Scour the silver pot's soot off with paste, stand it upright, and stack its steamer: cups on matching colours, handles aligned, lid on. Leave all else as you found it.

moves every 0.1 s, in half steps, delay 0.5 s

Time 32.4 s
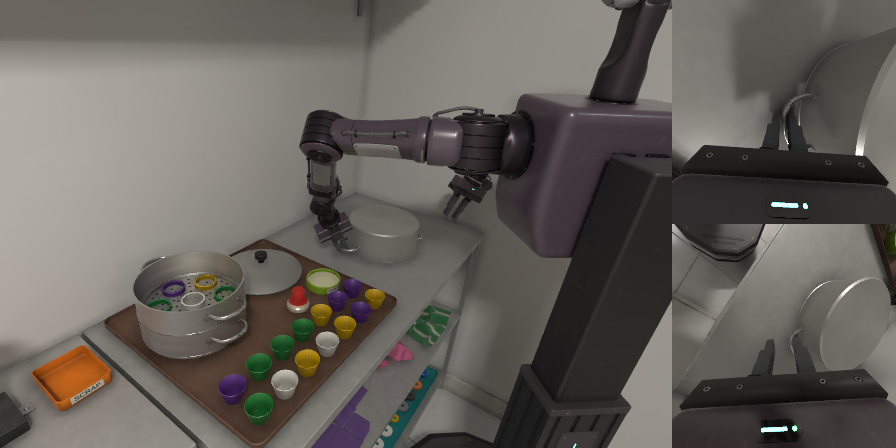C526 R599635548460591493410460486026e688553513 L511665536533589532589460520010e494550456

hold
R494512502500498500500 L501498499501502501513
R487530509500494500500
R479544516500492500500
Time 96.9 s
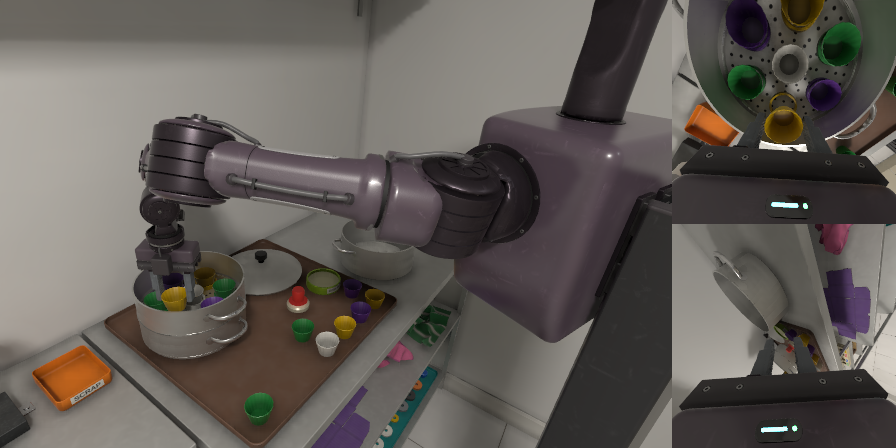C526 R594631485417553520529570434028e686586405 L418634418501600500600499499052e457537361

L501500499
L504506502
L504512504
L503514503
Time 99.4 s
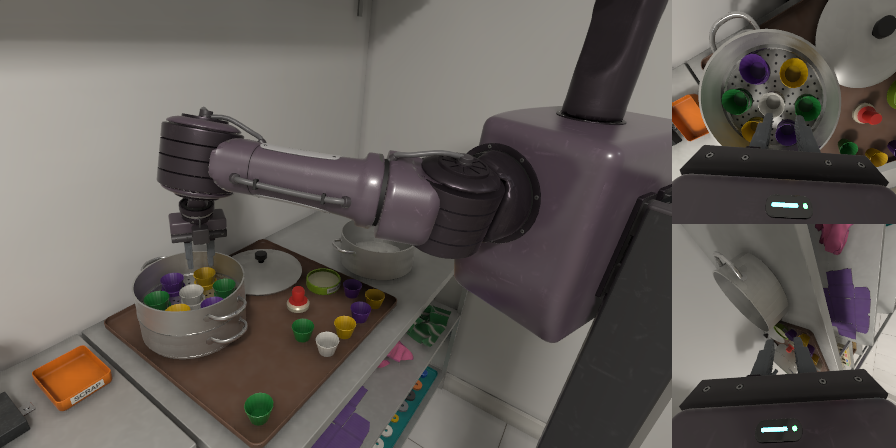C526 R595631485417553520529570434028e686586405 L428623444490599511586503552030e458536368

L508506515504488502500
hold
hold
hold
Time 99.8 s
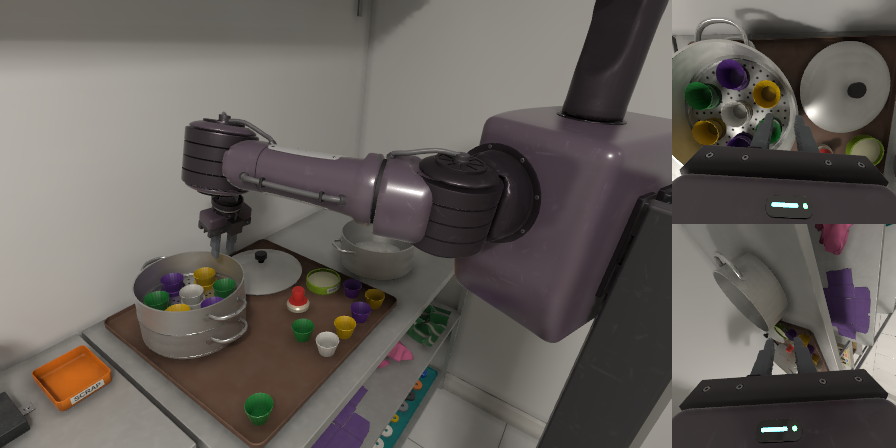C526 R595631485417553520529570434028e686586405 L435627460481597514562501579030e461540379

L500514500500500500497
L500532500500500500494
L500546497
L499550499
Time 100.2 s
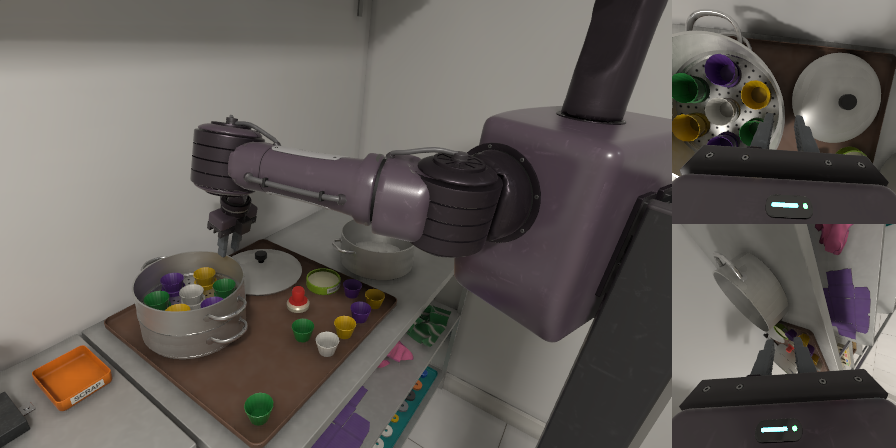C526 R595631485417553520529570434028e686586405 L436628462479597515557500582030e461541381

L500542497
L501530499
L501514499
hold
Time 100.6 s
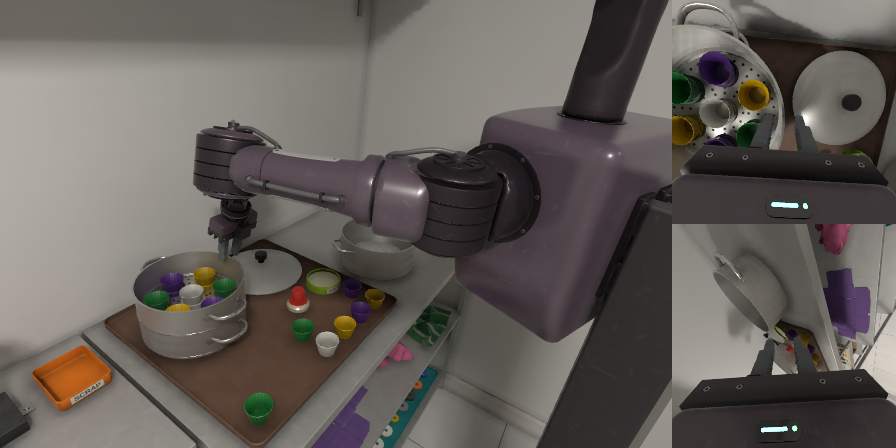C526 R595631485417553520529570434028e686586405 L435633462479597515557500582029e462543382

hold
L500498497500500500476
hold
hold
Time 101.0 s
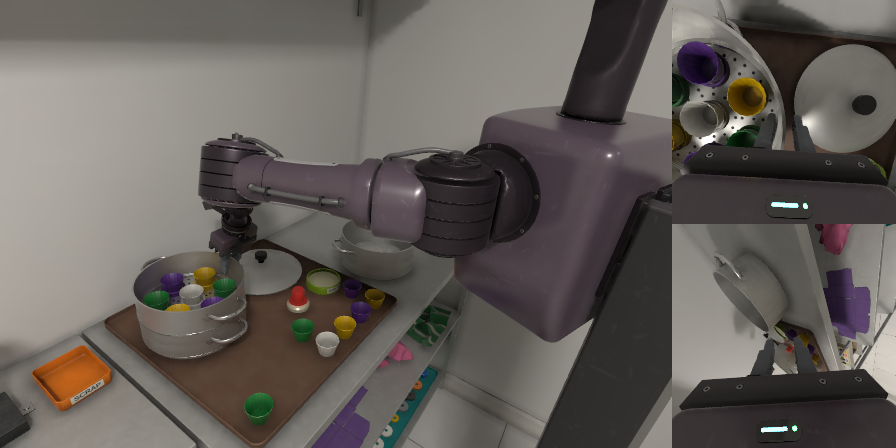C526 R595631485417553520529570434028e686586405 L435642462479597515557500582024e463548384

hold
hold
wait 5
L501496499501500501500
L501482499
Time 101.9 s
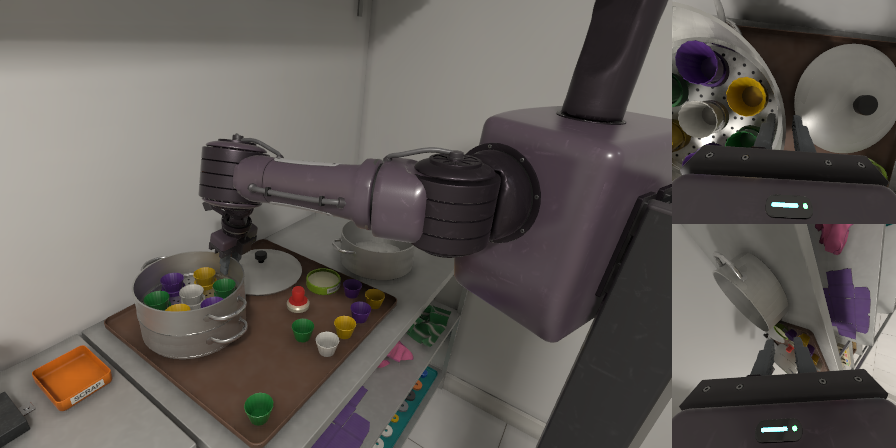C526 R595631485417553520529570434028e686586405 L435642462479597515557500582024e463548384

L501466499
L503446497499502501500
L510434499497506503500e500466503
L520440504497512503500e502468506
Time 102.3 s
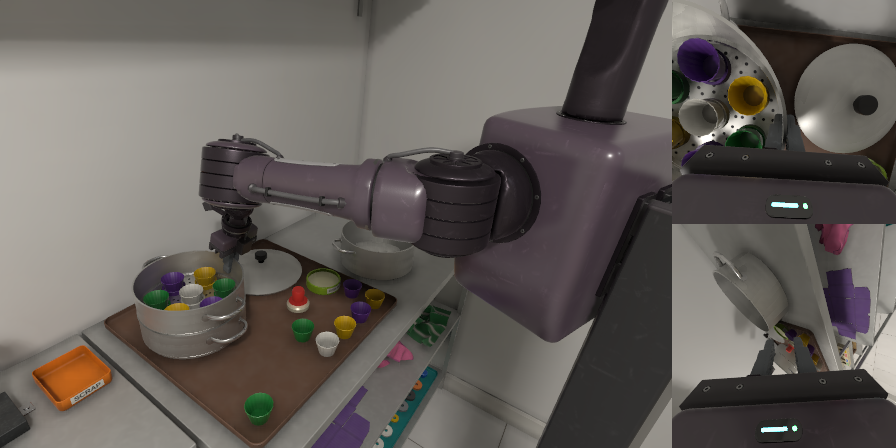C526 R595631485417553520529570434028e686586405 L435642462479597514557500582005e463548384

L532458509499516501500e504476507
L542478514499522501500
L550488517499528501500
L561492521497534503500
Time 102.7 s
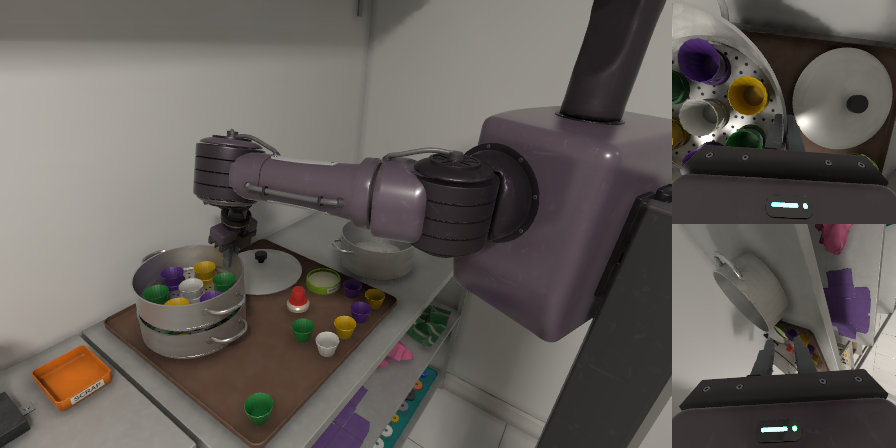C526 R594631485417553520529570434028e686586405 L436636462480597516557499582005e462545382

L567492521497536503500
L570492521497538503500
L570492521498538504500
L571492523498538504500
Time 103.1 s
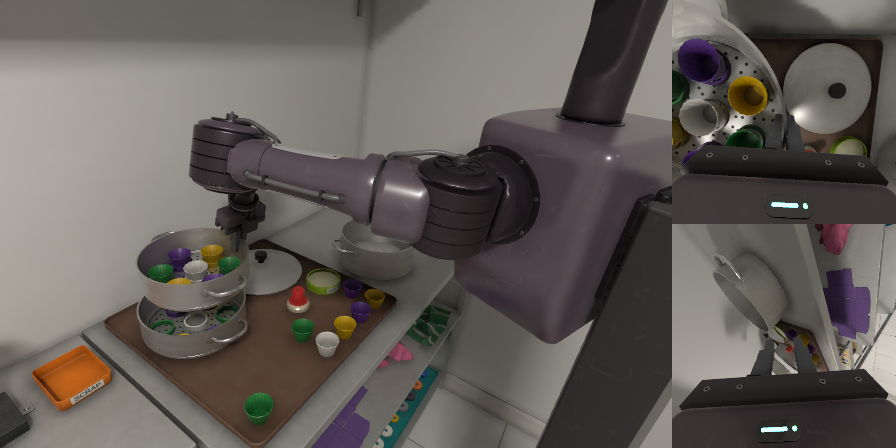C526 R595631485417553520529570434028e686586405 L443627465482597519569499572005e462539381

L568494523499538501500
L568494523499538501500
L568494520500538503500
L568492520500538503500
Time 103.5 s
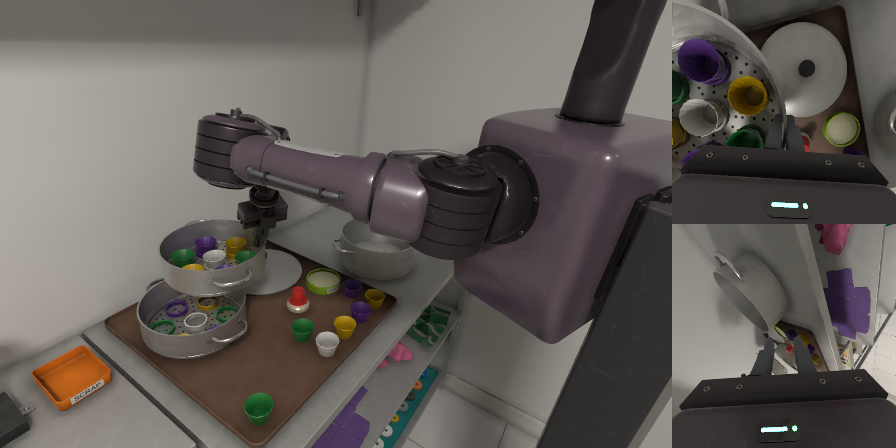C526 R595631485417553520529570434028e686586405 L458626471488597522587500550005e463538384

L568492520500536503500
L567492521500536503500e521490532
L567492521500538503500e525492537
L567492521500538503500e525490534
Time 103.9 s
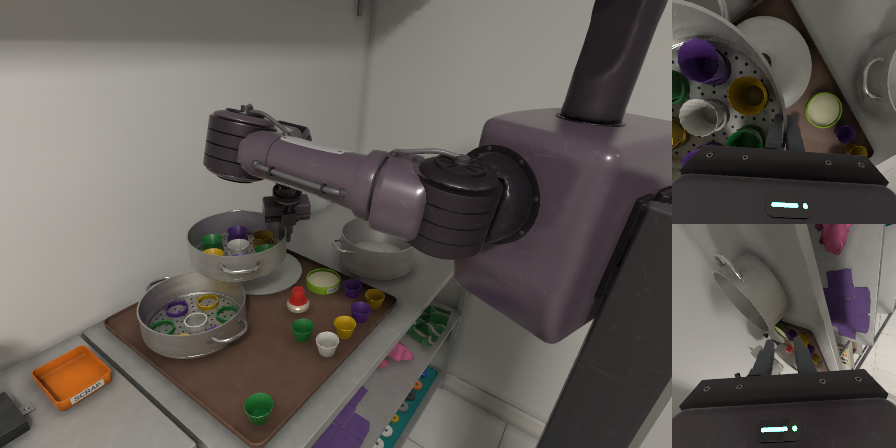C526 R595631485417553520529570434028e686586405 L473625477495597525598500522005e465538389

L568494520501538504500e529490536
L567492521501538504500e529494536
L568492520501538501500e533496537
L568492520501536501500e537492539
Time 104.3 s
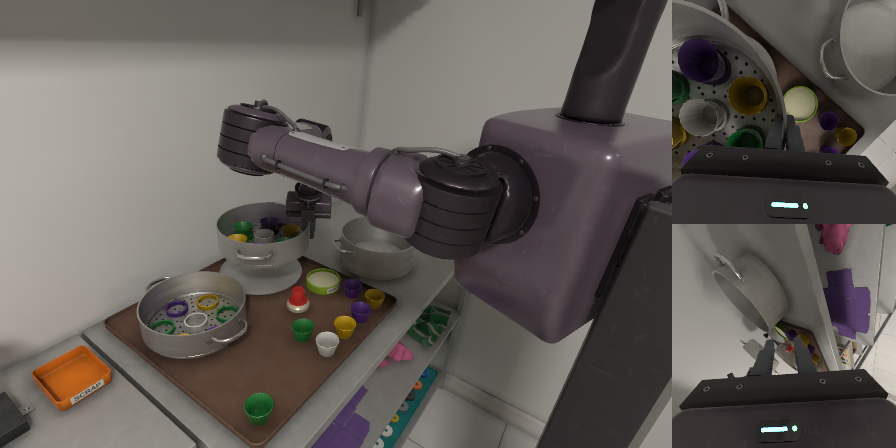C526 R595631485417553520529570434028e686586405 L489624482502597525600499492005e470537396

L565494520503536503500e540494539
L564490521503538503500e542494538
L566494517503538503500e543498537
L567492518503536503500e549494537
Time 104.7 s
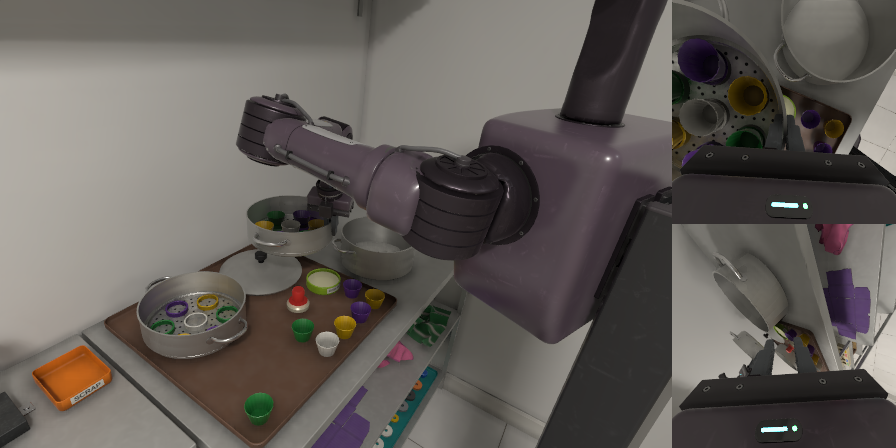C526 R595631485417553520529570434028e686586405 L502624487508597524594500466005e474536402

L565492520503536503500e554492537
L563492520504536502500e559494536
L560492517504534502500
L550494514504528502500
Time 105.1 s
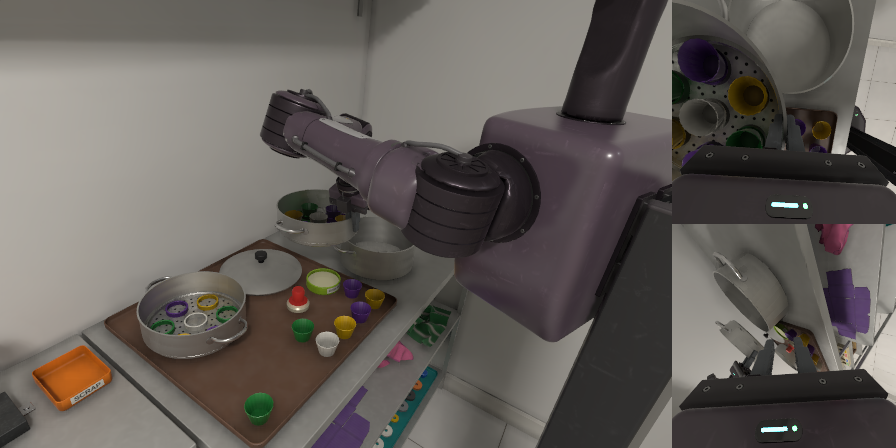C526 R595631485417553520529570434028e686586405 L517623493516597520580499440005e482534411

L539502511504522502500
L528516507504516502500
L517528504504512502500
L508530501
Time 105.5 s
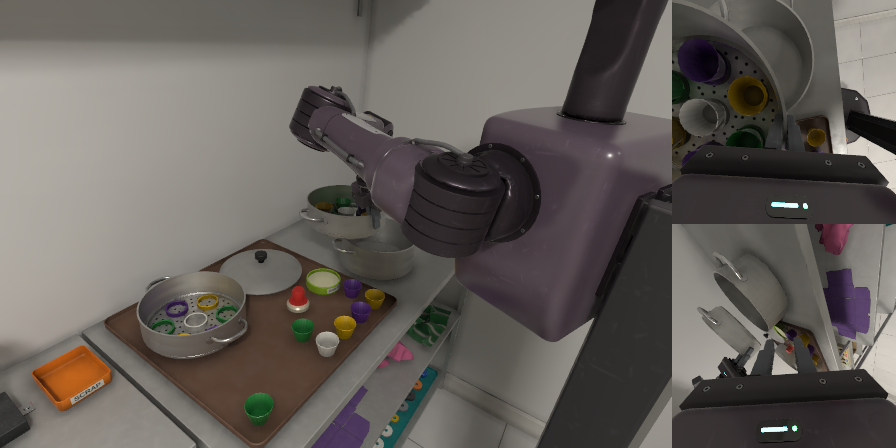C526 R595631485417553520529570434028e686586405 L534622498521597514557499418005e497533420

L501522499
L499510499
L499502499
hold
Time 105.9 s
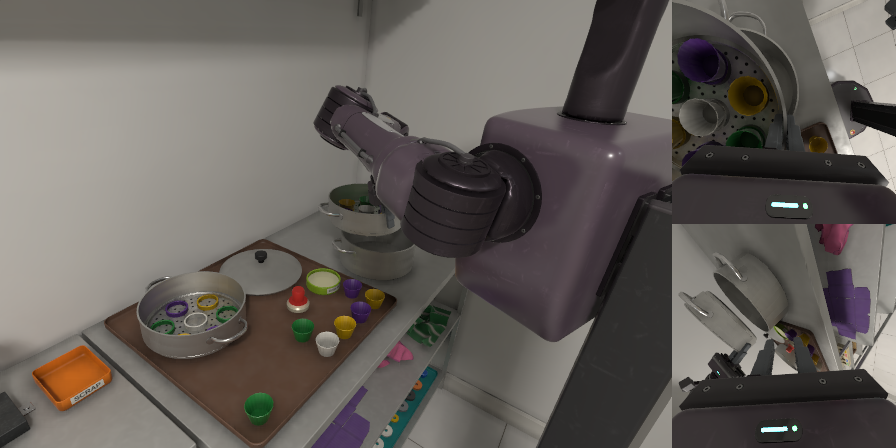C526 R595631485417553520529570434028e686586405 L542625501523597511543500410005e504535424

hold
L500496497503502500500
hold
hold
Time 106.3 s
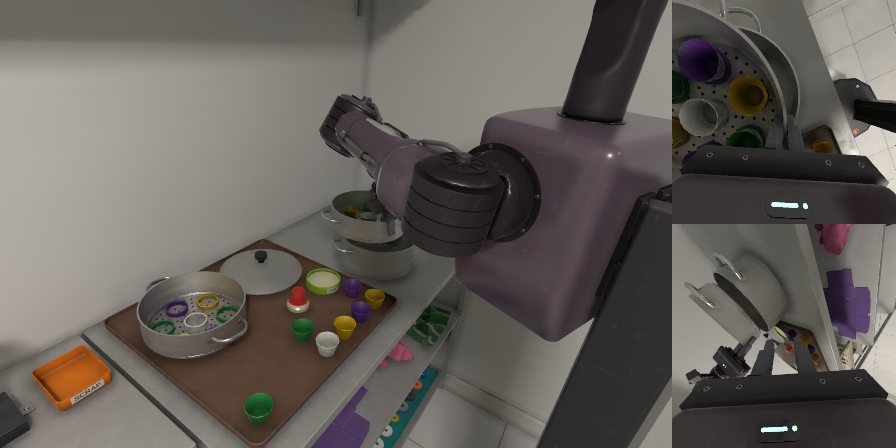C526 R595631485417553520529570434028e686586405 L543630501523597511542500409005e505537425

hold
hold
L497494497
hold
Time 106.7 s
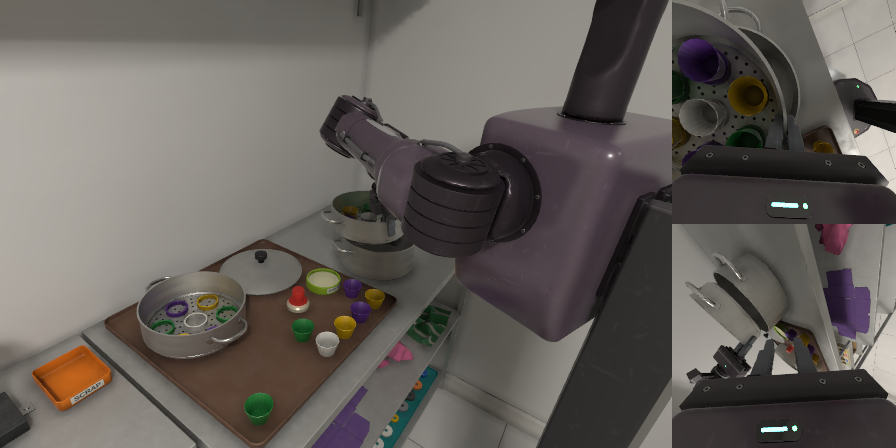C526 R595631485417553520529570434028e686586405 L543630501524597510541500409005e505538425

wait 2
L510496496505498503500
L523500496507494507500
L529504490507496507500
L529510485505500506500
L522512486
L515510490503500503500
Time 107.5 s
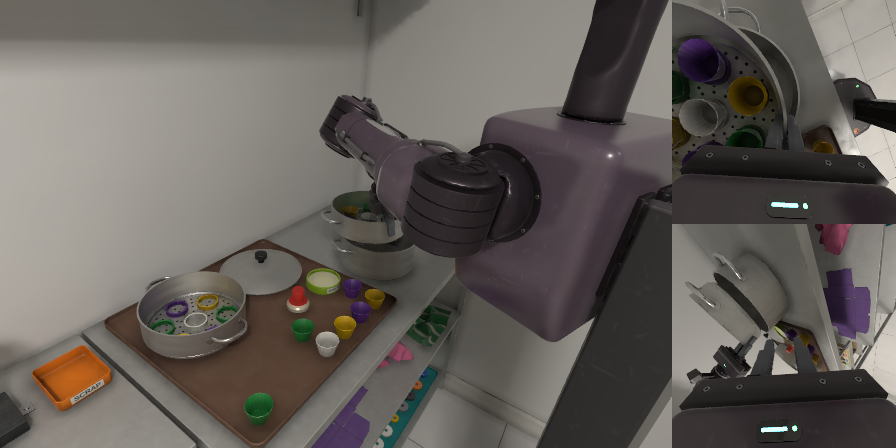C526 R595631485417553520529570434028e686586405 L543630501523597511541500409005e505538425

L509506492
L510504494504500502500
L509502492
L507500493
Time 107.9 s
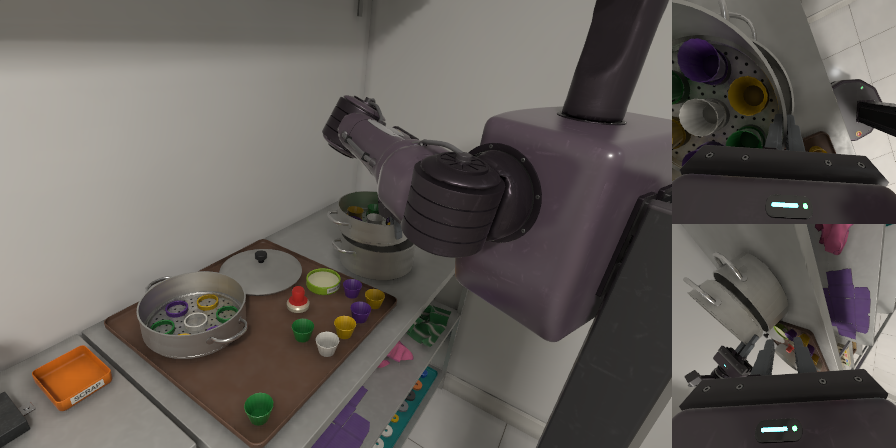C526 R595631485417553520529570434028e686586405 L550632499519597513543504410005e507538425

L500500497501500499500
L496502498500500494500
L494504500500500494500
L494504500498500494519
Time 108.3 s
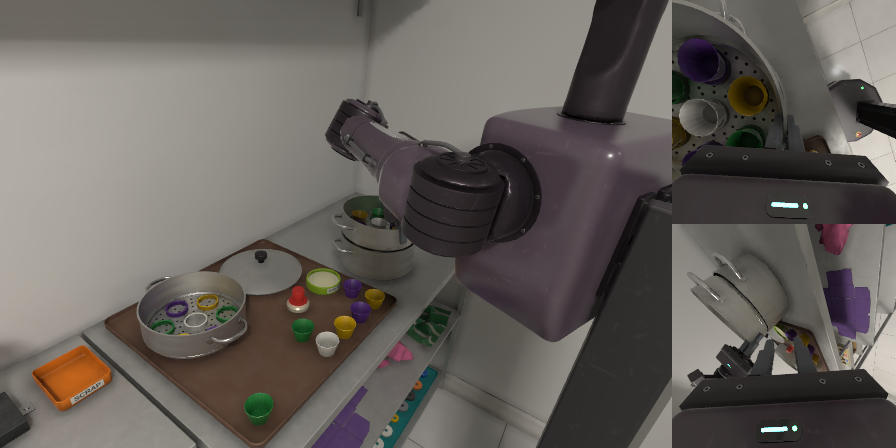C526 R595631485417553520529570434028e686586405 L552634498518597513543504410005e507539426

hold
hold
hold
hold
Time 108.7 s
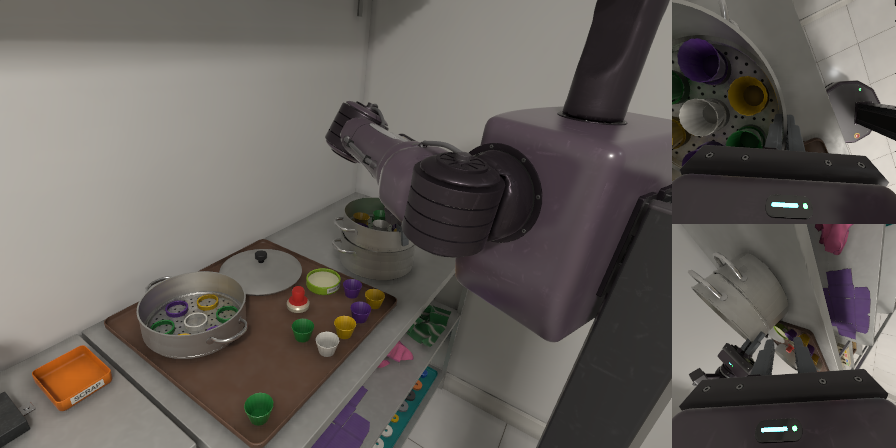C526 R595631485417553520529570434028e686586405 L553636498521597512543502410005e507540425

hold
L499496496
L500480497
L500456497
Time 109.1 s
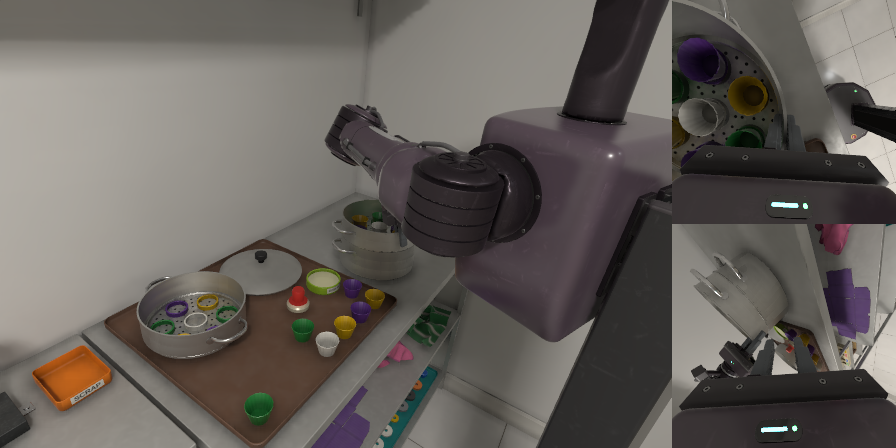C526 R595631485417553520529570434028e686586405 L552636498523597511543500410013e507541426

L498430494
L491414490500496500505
L472422480499490501500
L452442467496484501514
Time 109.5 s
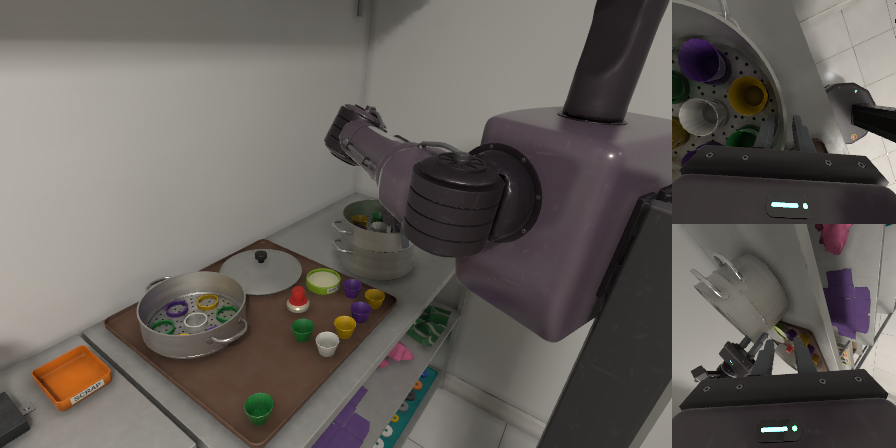C526 R595631485417553520529570434028e686586405 L552636498523597511543500410024e507541425

L427466450494476502500
L405482437493468504522
L392488429491464505500
L390490426491464505510
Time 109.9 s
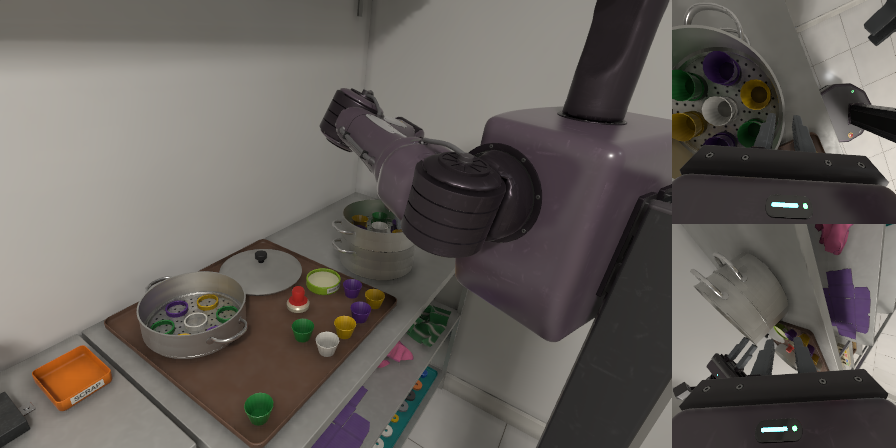C526 R595631485417553520529570434028e686586405 L551622498523597512544500410024e504533424

L391492425491464505500
L391494425491462505507
L390496426490462506500
L389498425491462508500
